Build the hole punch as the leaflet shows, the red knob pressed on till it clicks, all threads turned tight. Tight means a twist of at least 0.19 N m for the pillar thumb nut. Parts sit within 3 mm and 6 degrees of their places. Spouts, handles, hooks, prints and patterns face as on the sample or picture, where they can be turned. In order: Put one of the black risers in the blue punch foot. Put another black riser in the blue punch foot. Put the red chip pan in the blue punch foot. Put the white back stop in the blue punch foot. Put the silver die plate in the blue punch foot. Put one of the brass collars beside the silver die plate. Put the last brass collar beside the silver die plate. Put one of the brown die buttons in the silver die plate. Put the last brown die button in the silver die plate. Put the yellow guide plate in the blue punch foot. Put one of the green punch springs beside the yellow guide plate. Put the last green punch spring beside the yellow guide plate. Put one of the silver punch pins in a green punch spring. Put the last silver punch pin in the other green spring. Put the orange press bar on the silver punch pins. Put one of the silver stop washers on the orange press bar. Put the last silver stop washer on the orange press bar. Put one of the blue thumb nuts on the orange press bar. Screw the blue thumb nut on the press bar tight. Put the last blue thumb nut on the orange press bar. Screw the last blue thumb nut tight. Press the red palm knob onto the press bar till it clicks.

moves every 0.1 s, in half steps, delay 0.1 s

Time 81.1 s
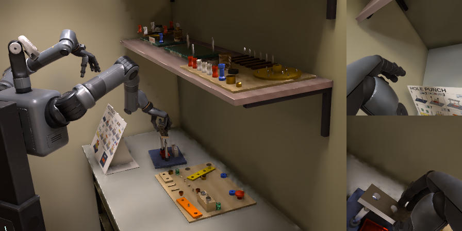C519 R473692762503600500599497515028t517526622i526569625m506573626r486542556e445590683 L385612775500600499451499413096t517513622i529394623m506393625r482393621e292605762

R499516497498494499500e512520496
R500514500498496499500e510520497
R500514500t504533488m500476488e509520499
R501514498500500500500e510518497
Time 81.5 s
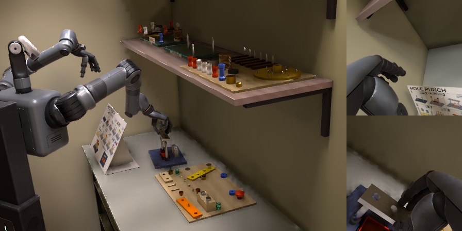C519 R473696761504600498598497519028t517526623i526569625m506573626r486542556e447594683 L385612775500600499451499413096t517513622i529394623m506393625r482393621e292605762

R498512499e508516497
R499514497e507518499
R498506499
hold
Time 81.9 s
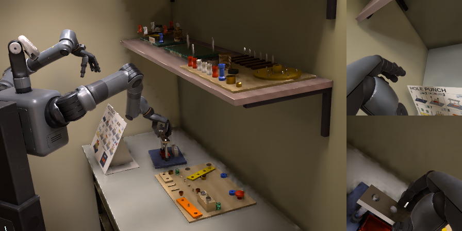C519 R473700761504600498598497519028t517525623i525568625m506572625r486542556e449598683 L385612775500600499451499413096t517513622i529394623m506393625r482393621e292605762

hold
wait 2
R508496497
R514496491e514510486
R517498490e518514481
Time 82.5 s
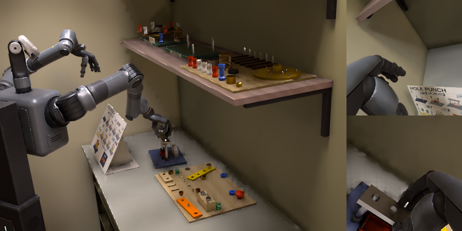C519 R474700761504600498598497519028t517525623i525568625m506572625r486542556e449598682 L385612775500600499451499413096t517513622i529394623m506393625r482393621e292605762

R520498488t504536486m500479489e515510484
R518496488
R514498491t504539485i499482493m500480490
R512500492 L503500497
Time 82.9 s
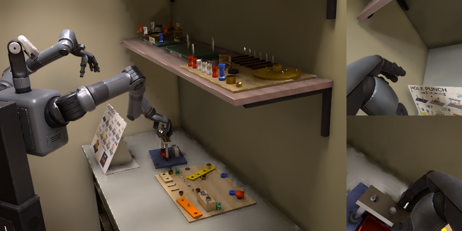C519 R475700760503600499598497520029t517523624i525567624m506570624r486542556e452600679 L384612776500600499451499413096t517513622i529394623m506393625r482393621e291605762

R509498493 L503500497
hold
hold
R504498495 L499498497
